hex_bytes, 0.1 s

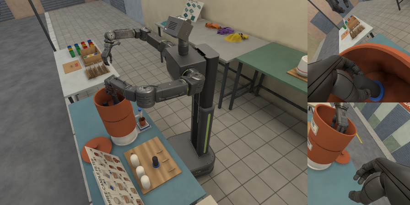R -420 673 1258, 0 100 0, -49 0 -87, 22, tips 13 22 105, 20 57 105, 5 56 105, -8 34 56, -18 33 50. L -359 771 970, 0 100 0, 56 0 -83, 29, tips 16 -19 104, 20 -59 105, 5 -60 105, -8 -34 51, -18 -33 46. Base. Camera 1858, -7 66 75, 99 11 0

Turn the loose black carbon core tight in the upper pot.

800800800800800800B8C8008008008008008008008008008008008008008008008008008007FC80492CD747F27F97FB8008008008008008008008008007FE7F87F4800800800
